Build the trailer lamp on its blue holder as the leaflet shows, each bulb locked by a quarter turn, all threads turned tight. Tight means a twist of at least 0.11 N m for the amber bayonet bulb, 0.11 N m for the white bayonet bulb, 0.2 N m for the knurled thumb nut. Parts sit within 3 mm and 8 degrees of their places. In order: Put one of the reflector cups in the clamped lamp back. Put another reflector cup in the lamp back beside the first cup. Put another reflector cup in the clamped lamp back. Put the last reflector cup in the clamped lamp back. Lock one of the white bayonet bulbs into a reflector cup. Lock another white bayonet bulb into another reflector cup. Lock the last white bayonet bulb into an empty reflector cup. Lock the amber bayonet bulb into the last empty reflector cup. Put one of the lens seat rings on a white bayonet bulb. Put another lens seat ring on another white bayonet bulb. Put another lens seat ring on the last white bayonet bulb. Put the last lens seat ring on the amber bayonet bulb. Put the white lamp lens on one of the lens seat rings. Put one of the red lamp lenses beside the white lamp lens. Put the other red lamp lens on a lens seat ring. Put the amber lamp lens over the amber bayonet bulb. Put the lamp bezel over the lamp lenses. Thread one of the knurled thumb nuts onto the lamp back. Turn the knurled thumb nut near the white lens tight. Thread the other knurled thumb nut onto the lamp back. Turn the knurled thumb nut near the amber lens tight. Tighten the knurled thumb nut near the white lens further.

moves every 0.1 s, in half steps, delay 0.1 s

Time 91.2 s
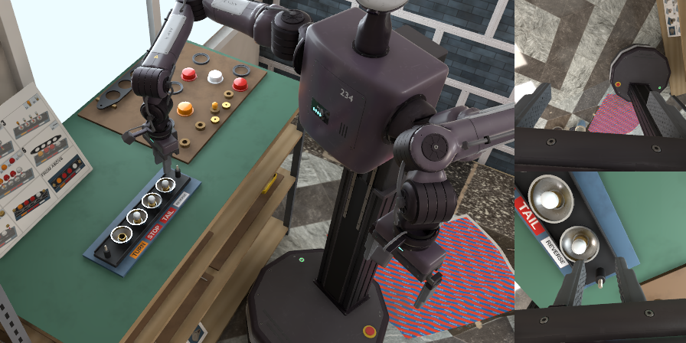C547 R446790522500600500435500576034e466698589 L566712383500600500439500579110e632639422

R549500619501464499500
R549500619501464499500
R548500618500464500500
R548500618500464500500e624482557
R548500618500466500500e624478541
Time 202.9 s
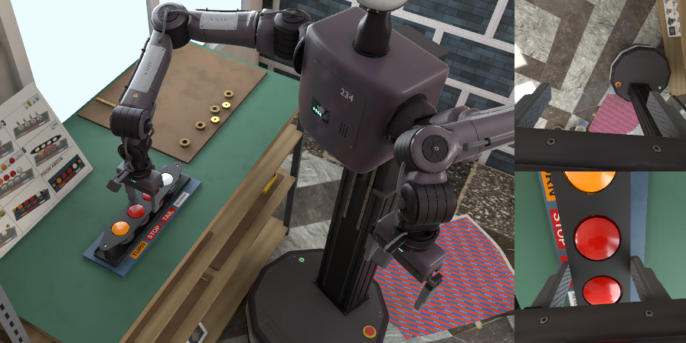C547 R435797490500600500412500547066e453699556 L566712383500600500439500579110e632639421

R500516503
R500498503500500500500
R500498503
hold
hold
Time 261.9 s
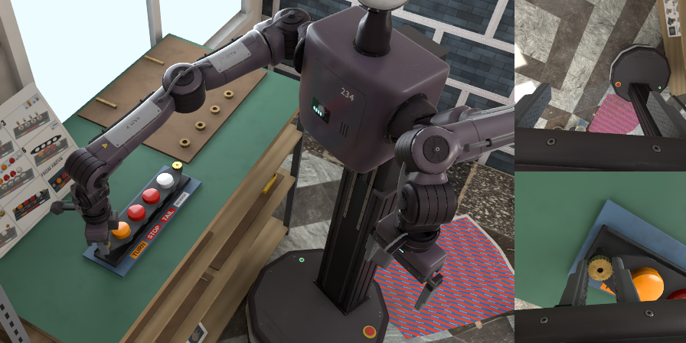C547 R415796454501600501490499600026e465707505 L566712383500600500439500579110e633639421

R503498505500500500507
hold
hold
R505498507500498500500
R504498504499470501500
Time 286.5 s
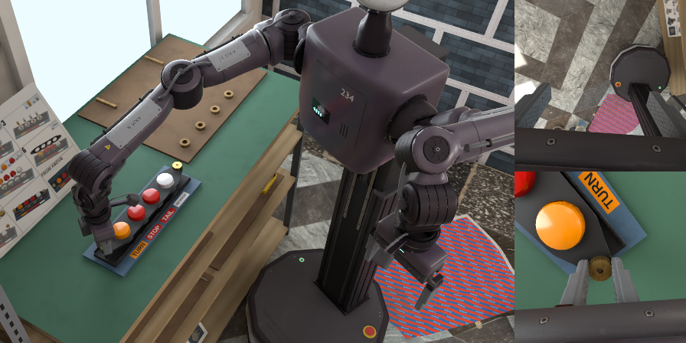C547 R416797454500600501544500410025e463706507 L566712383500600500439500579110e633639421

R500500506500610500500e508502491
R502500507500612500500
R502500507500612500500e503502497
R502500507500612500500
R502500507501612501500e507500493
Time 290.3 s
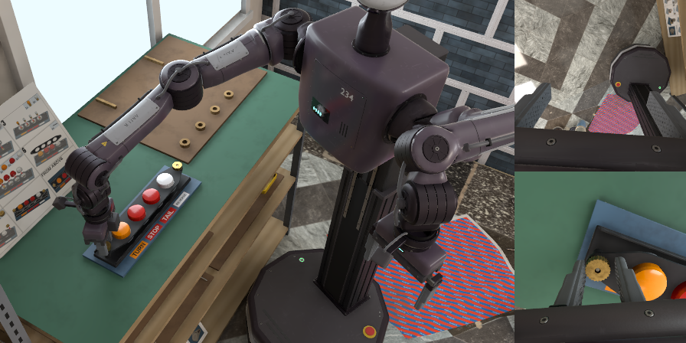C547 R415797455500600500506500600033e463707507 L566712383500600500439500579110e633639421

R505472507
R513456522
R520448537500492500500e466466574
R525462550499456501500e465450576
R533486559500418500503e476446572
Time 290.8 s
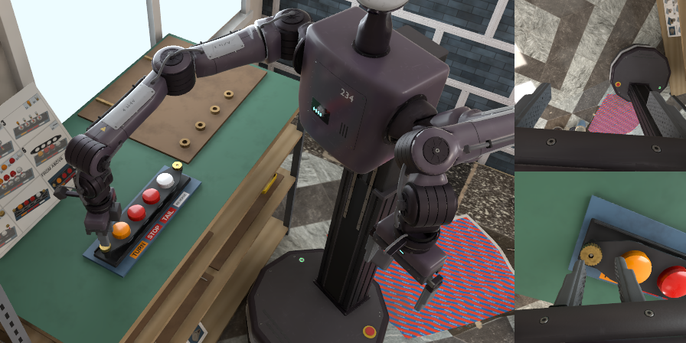C547 R417788458500600500503500600033e457702518 L566712383500600501439500579110e633639421

R533500559500400497500e484458560
R528500552500398497500
R525500547501398499500
R524500543500398500500
R524498543500398500500e499476534
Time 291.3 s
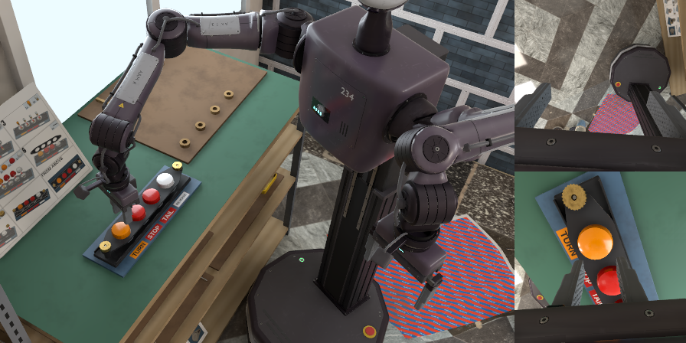C547 R425787471500600500430500571036e452691537 L566712383500600500439500579110e633639421

R522498541500398500500e500474533
R522498538500398500500e502478528
R522498538500398500500e503478524
R520500537500396500500
R520500537500396500500e503494530
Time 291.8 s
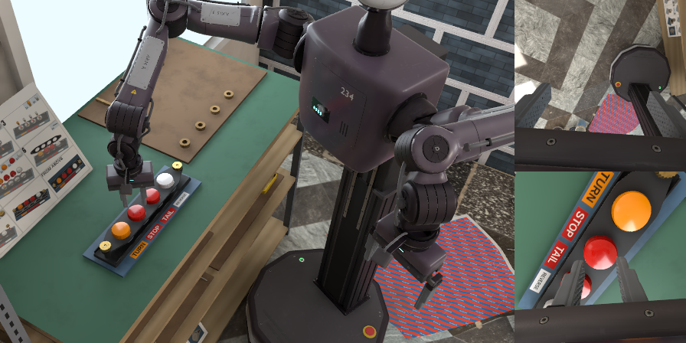C547 R431787482500600500402500480036e453684547 L566712383500600500439500579110e633639421

R520498537500398500500e503498530
R520498537500398500500e503506532
R520500537500398500500e505502531
R520500537500398500500e505510534
R519498536500398500500
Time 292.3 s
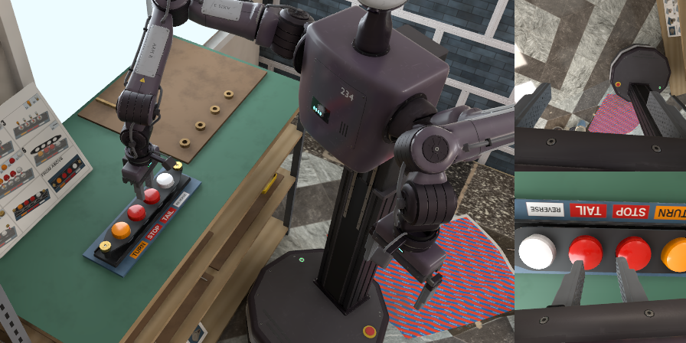C547 R436787492500600500463500407036e454683557 L566712383500600500439500579110e632639421

R520500537500398500500
R520498537500396500500e509508535
R522498538500396500500
R523500540500398500500
R523500540500398500500e514510542
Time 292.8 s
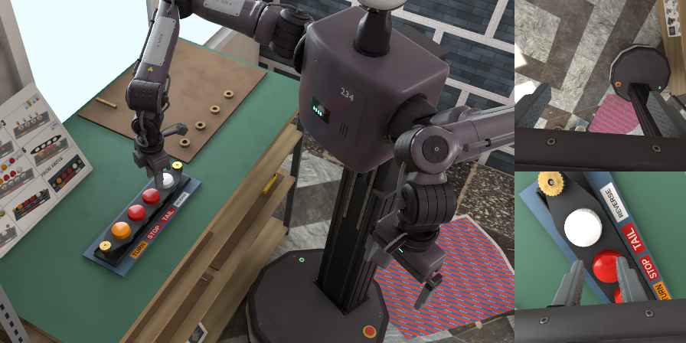C547 R442787503500600500566500424036e457685568 L566712383500600500439500579110e632639421

R524500543500396500500e515512537
R524500545500398500500e518516540
R525498547500398500500e522514547
R530500551500400500500e527514545
R531506555500416500500
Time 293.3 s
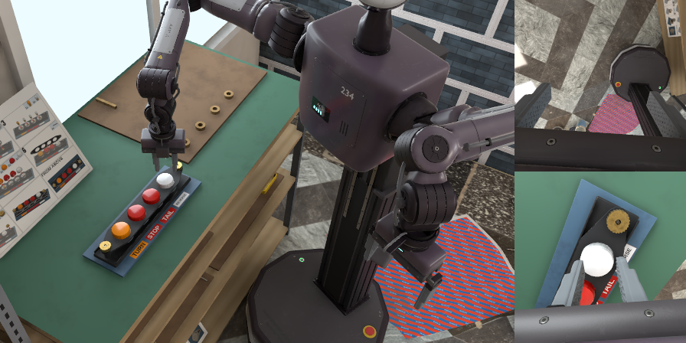C547 R448787515500600500599500513036e462688581 L566712383500600500439500579110e632638420

R531512555500438500500
R520520534500466500500
R508524512501488499500
R500516500
hold
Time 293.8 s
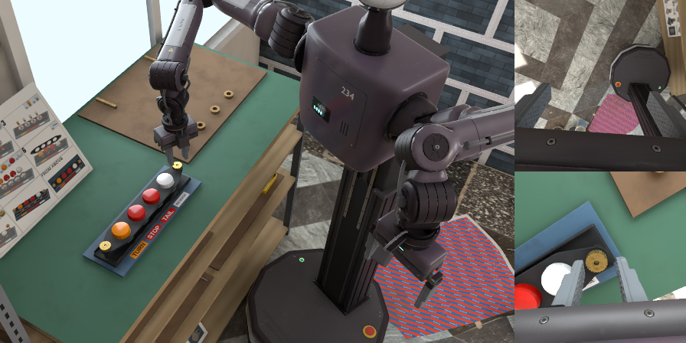C547 R454791526500600500581500558036e468692591 L566712384500600500439500579110e632639421

hold
R503498503
hold
hold
R501500499
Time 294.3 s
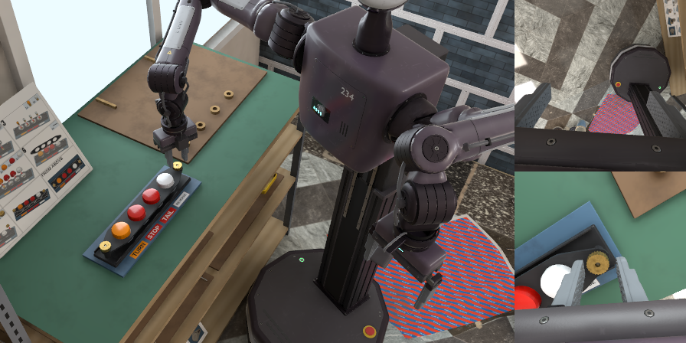C547 R454792526500600500581500559036e468692591 L566712383500600500439500579110e632639421

R498500496
hold
hold
hold
R503508503e497508500
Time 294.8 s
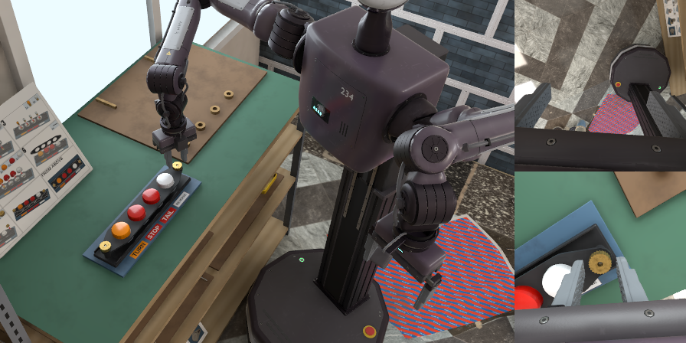C547 R453792525500600500581499559036e467692590 L566712383500600500439500579110e632639421

R503516500e497512500
R503520500
R503518500
R501510501
hold
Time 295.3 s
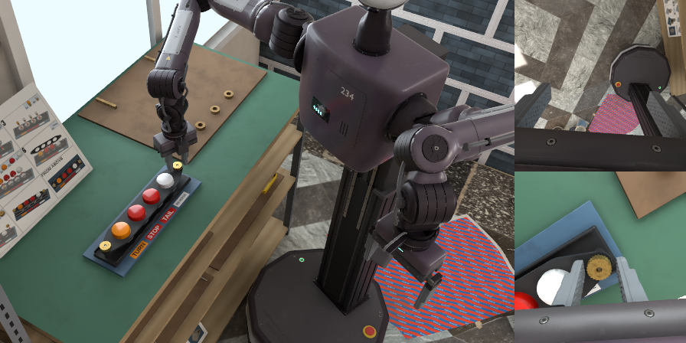C547 R454796525500600500581499559036e467694589 L566712383500600500439500579110e632639421

hold
R501498501499500501479
hold
hold
hold
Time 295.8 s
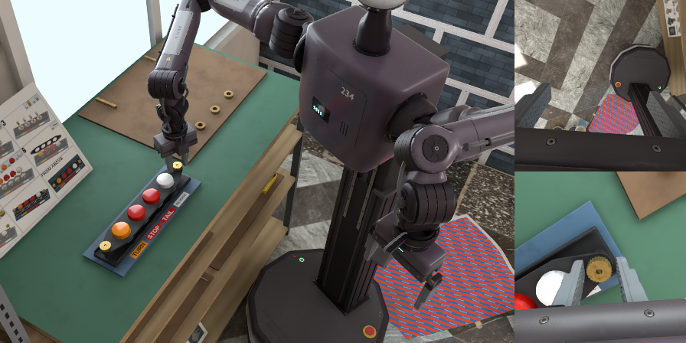C547 R453797525500600500581500559036e467694590 L566712383500600500439500579110e632639421

hold
hold
hold
hold
R504498501501548499500
R504498504501596499500
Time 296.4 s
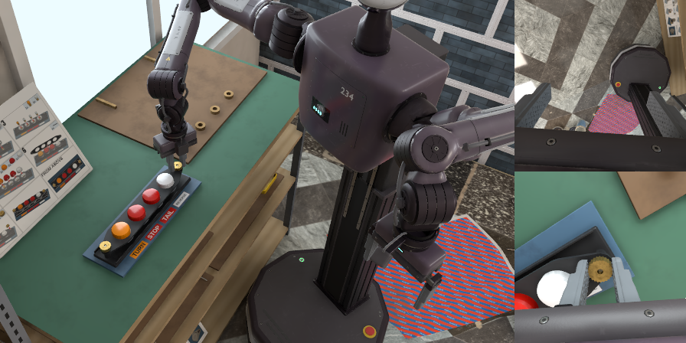C547 R453797525500600500581500558026e467694590 L566712383500600500439500579110e632639421

R504500504500610500500
R504500504500612500500
R506500503500612500500
R506500503500612500500
R506500503500614500500
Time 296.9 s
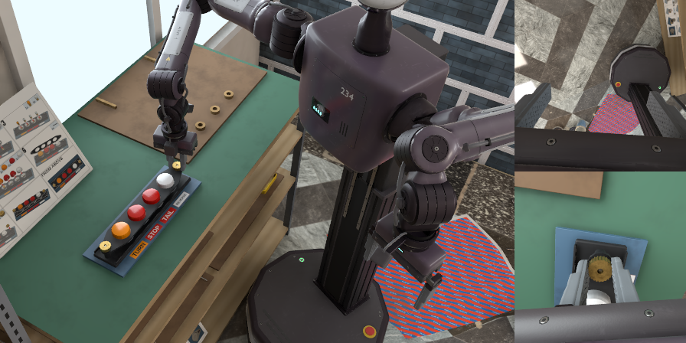C547 R453797525500600500593500464025e467695590 L566712383500600500439500579110e632639421

R506500503501614499500e494500492
R506500503501614499500
R504500501500612500500
R504500501500612500500
R504500501500614500500
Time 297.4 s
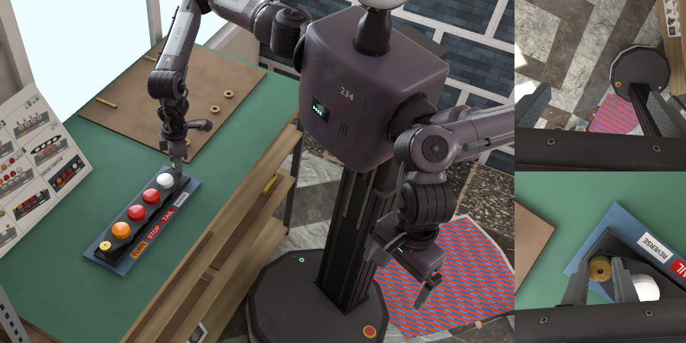C547 R453797525499600500514500401025e467696590 L566712383500600500439500579110e632639421

R504500501499614499500e495498493
R504500501499614499500
R504500501500614500500
R503500500500614500500
R503500500499614499500
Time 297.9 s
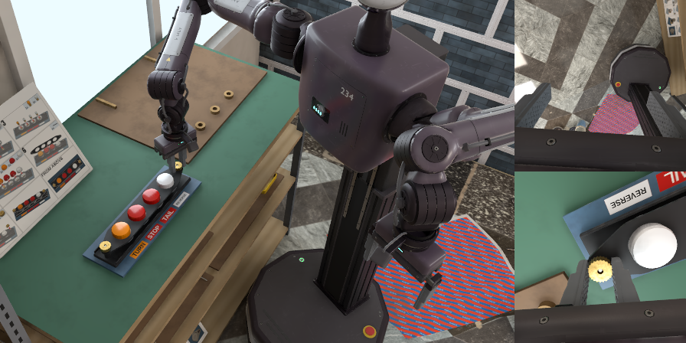C547 R453797525499600500419499441025e467696590 L566712383500600500439500579110e632639421

R503500500499614499500
R503500500500614500500
R501500501500614500500e494496495
R503500503499614499500
R501498501499612499500
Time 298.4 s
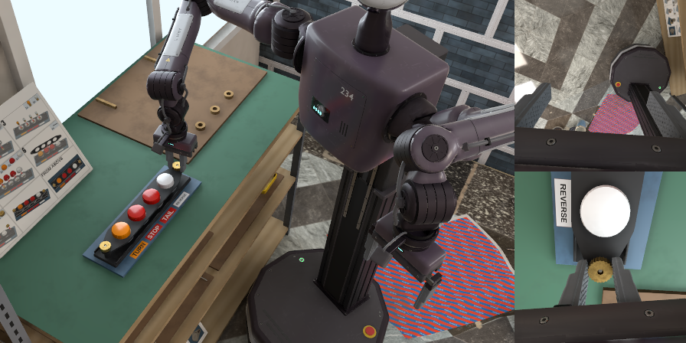C547 R453797525499600500409499542026e467697590 L566712383500600500439500579110e632639421

R503498503500612500500
R501498501500606500500
R501498501500566500500
R500498500500522500500
hold
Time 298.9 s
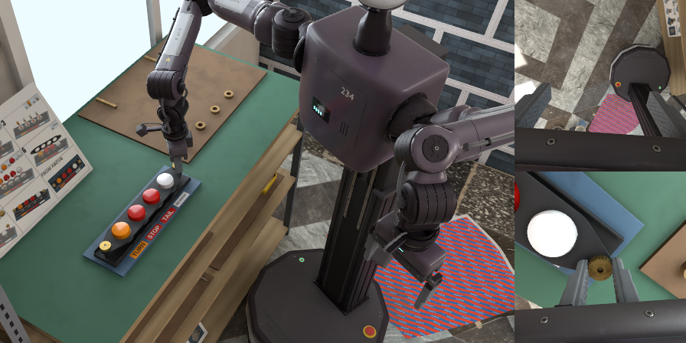C547 R454797525500600500477500597025e468698591 L566712383500600500439500579110e632639421

hold
R501500501500520500500
R501500501500536500500
R504500501500526500500
hold
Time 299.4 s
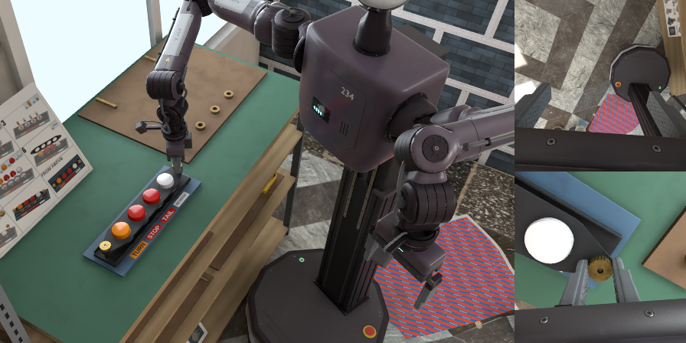C547 R453797525500600500492500600026e468698590 L566712383500600500439500579110e632639421

hold
R503498503500502500510
R503498503500502500507
hold
hold
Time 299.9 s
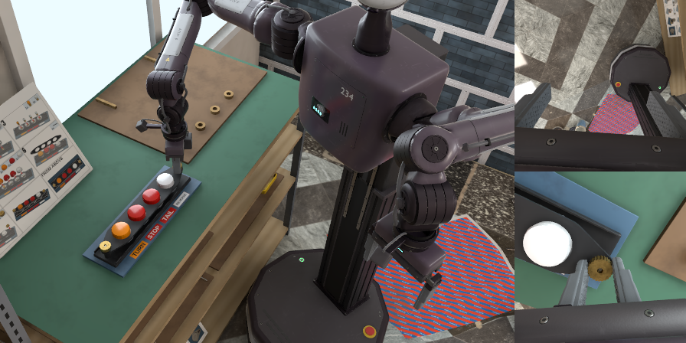C547 R453797525500600500495500600027e468698591 L566712383500600500439500579110e632639421

hold
R501488499
R501474499
R500454500
R497436500500500500537
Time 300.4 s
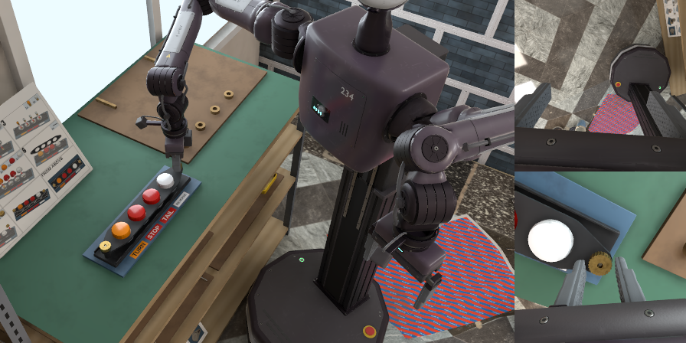C547 R454794525500600500496500600033e468697591 L566712383500600500439500579110e632639421

R481426497
R465428491
R450440487e482482478 Le496498499
R444456485e479478473
R456472490e483480474
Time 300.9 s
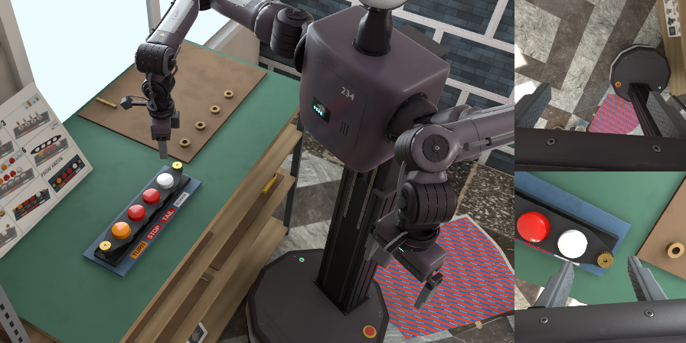C547 R444775522500600500496500600068e468694591 L566712383500600500439500579110e632639421

R474484496e489484482
R490490499
hold
hold
hold
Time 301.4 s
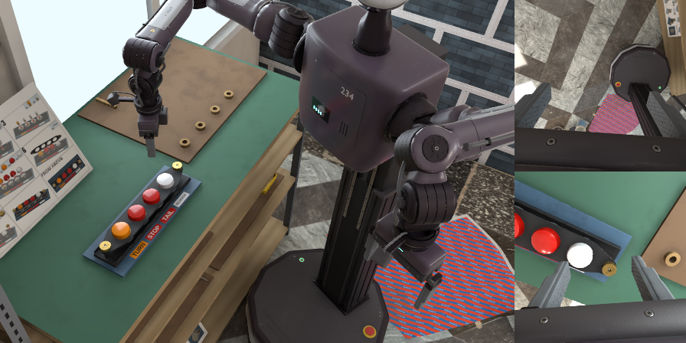C547 R439772521500600500496500600070e466690588 L566712383500600500439500579110e632639421

hold
hold
R503500500
hold
R503500500
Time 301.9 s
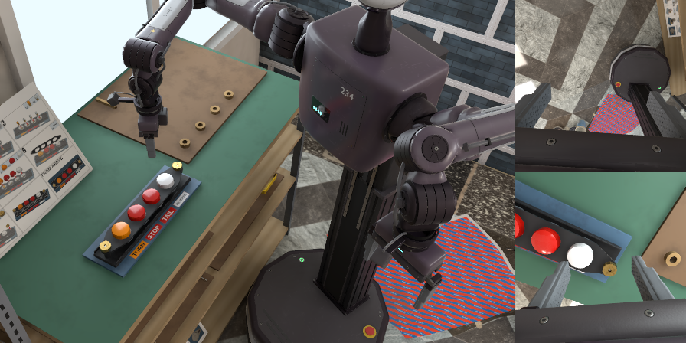C547 R439772521500600500496500600070e466690588 L566712383500600500439500579110e632639421

R503500500
hold
hold
hold
hold
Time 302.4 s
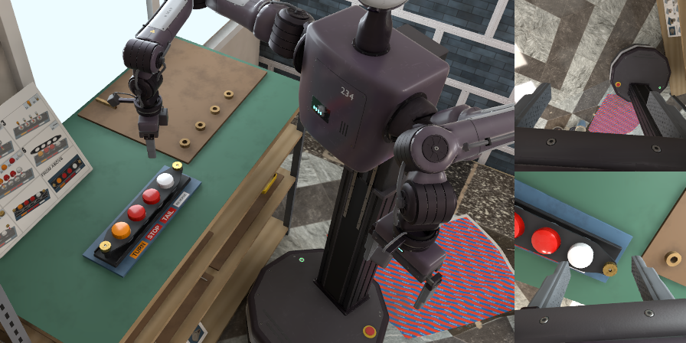C547 R439772521500600500496500600070e466690587 L566712383500600500439500579110e632639421

done
